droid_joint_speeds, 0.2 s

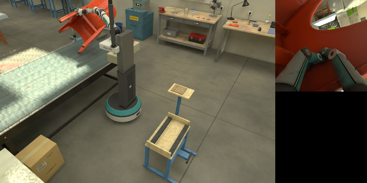R joints 18 56 48 -92 -20 72, 985 -213 969, 97 5 -24, 22 26 94, 21, tips 0 2 135, 6 -4 146, -1 28 136, -14 23 141, -14 -6 136. Torso joints 943. Base. Camera -1491 1855 1840, 43 -66 -62, -84 -54 0

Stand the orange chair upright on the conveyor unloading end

[-0.26, 0.06, -0.20, -0.63, 0.02, 0.35, 0.96, 0.000, 0.000, 0.000, 0.000, 0.000, 0.000, 0.000, 0.000, 0.000, 0.000, 0.000, 0.000, 0.000, 0.000, 0.000, 0.000, 0.000, 0.000, 0.00]
